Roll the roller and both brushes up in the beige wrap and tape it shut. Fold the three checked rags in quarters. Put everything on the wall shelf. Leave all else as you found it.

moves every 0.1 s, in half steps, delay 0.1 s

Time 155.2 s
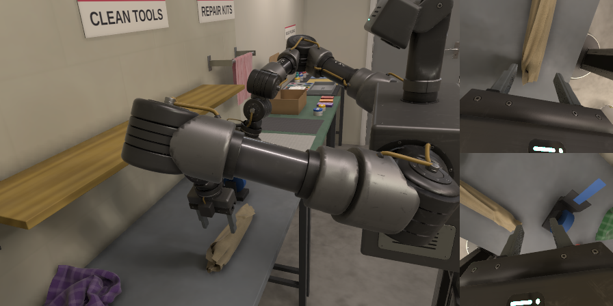C522 R495620508461592505467481593051e558536551 L483631440509597522593500463070e472539368

R481504532493526521500
R481506532495526522500
R481506532495524522500
R482506530493524521500
R481506532493524521497
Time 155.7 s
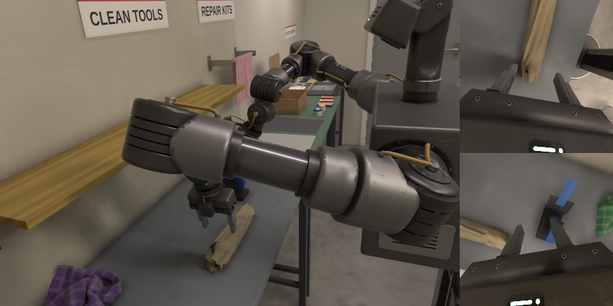C522 R490622517446583511494484598051e562543556 L483631440509597522593500463070e472539368

R481504532495524522500
R481506532495524522497e508516509
R481504532493524521500
R481504532493524521500
R481506534493524521500
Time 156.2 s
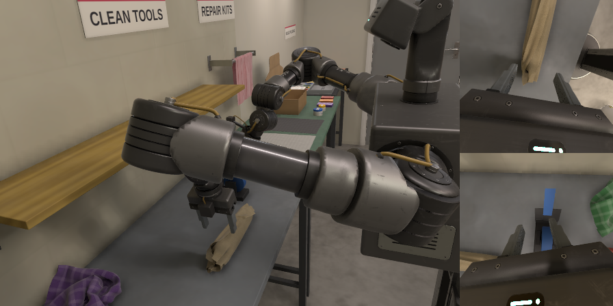C522 R485623526434573519519491598048e564548559 L483631440509597522593500463070e472539368

R481508534495524522500
R477514530496520518500
R472520527496514511500
R473518519498508508500
R482514509
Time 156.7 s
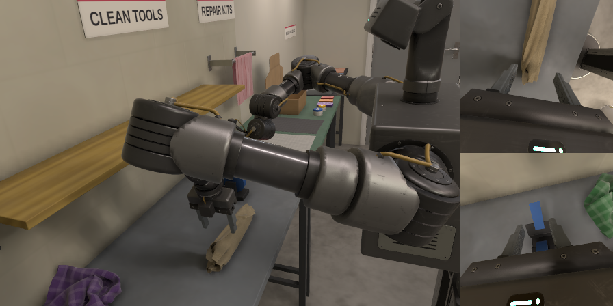C522 R478627534428564529537500593048e564556560 L483631440509597522593500463070e472539368

R491506503
hold
hold
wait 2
R500502500
R497504501500500500496
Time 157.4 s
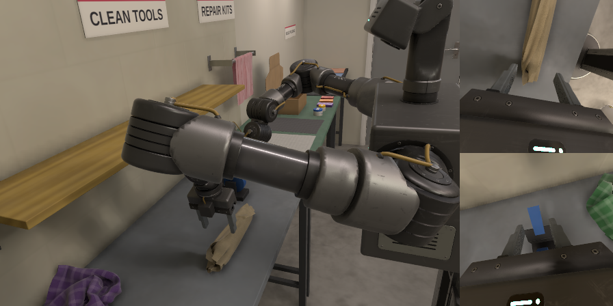C522 R476628535428563529537500593048e564557560 L483631440509597522593500463070e472539368

R492508504
R488510505500500500493
R488510505
R488510505501500498497
R490512505
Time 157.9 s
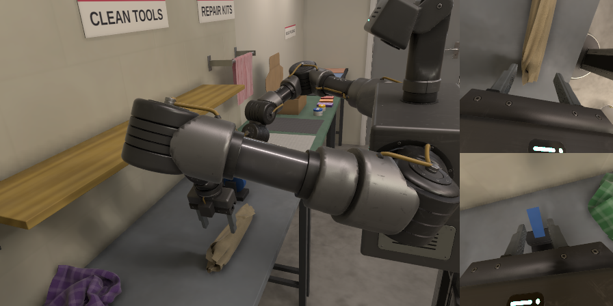C522 R474630536428563529538500593038e562559559 L483631440509597522593500463070e472539368

R490512505
R488510505
R488510505500498500496
R492508504
R495504503
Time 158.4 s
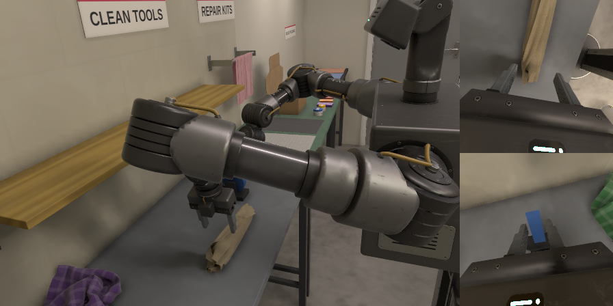C522 R471634537428564529537499593034e561561559 L483631440509597522593500463070e472539368

R498502499
hold
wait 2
R500498500500500500497
hold
R500500500
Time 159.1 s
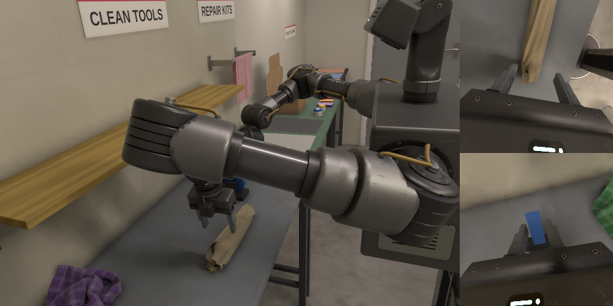C522 R470634537428564529537500593034e561562559 L483631440509597522593500463070e472539368

R500500500500500500497
hold
R500500500500500500497
hold
R500500500500500500497
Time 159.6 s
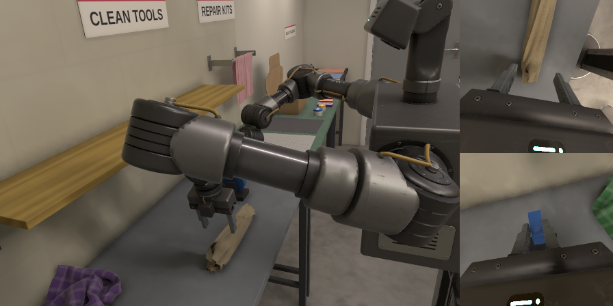C522 R470634537428564529537500593025e561562559 L483631440509597522593500463070e472539368

hold
R500498500500500500497
hold
hold
hold
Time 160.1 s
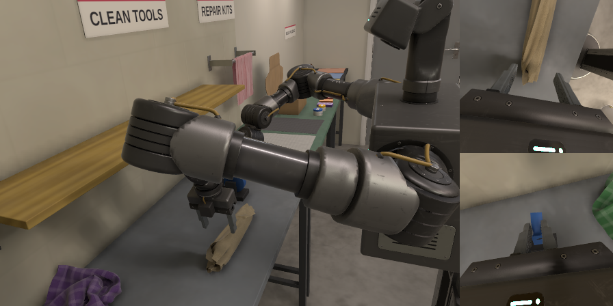C522 R470634538428564529537499593019e561562559 L483631440509597522593500463070e472539368

hold
R500502500500500500497
hold
R498502499500500500497
hold
R498500499500500500497
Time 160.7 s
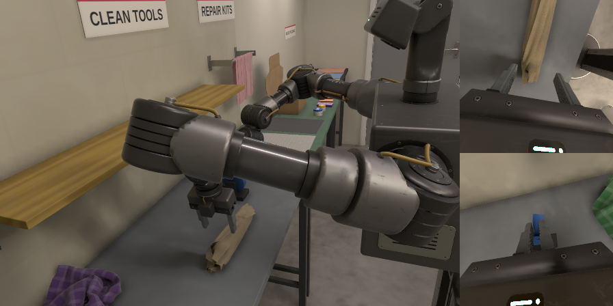C522 R470634538428564529537499593013e561562559 L483631440509597522593500463070e472539368

hold
R500500500500500500497
hold
R501500503500500500497
hold
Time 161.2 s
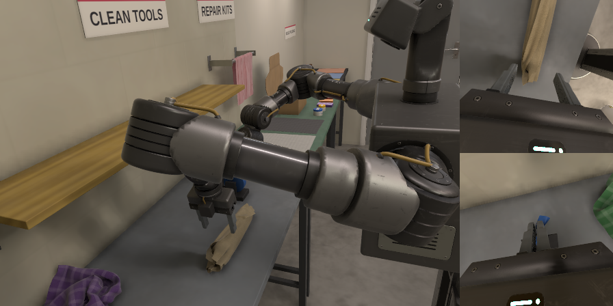C522 R470634537428564528537500593001e561562559 L483631440509597522593500463070e472539368

hold
R501498503
R504496501
R504494499500502500507
R504494499
R504494499
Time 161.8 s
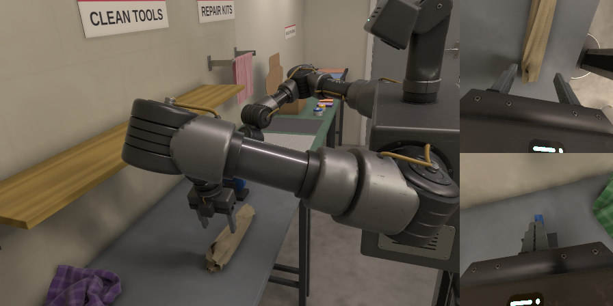C522 R470634537429564529537500593001e561561559 L483631440509597522593500463070e472539368

R504496499
hold
hold
hold
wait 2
R503498499
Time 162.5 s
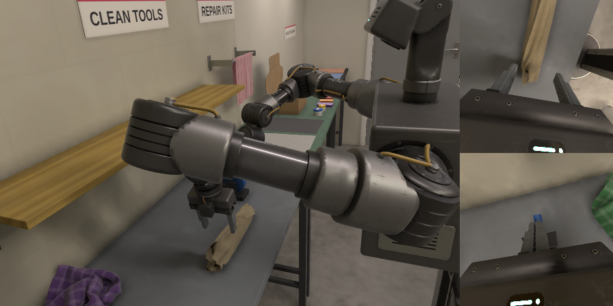C522 R471633537429564529537500593002e561561559 L483631440509597522593500463070e472539368

R505496497500498500500e504492501
R505496497e504492501
R505496497e502494501
R503496497
R503494497
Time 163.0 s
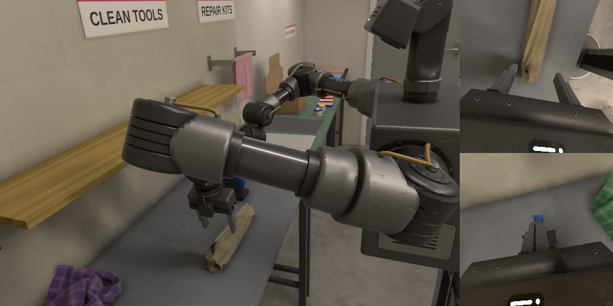C522 R472632536428564528537500593002e562559559 L483631440509597522593500463070e471539368

hold
hold
hold
R503496499
R505494497
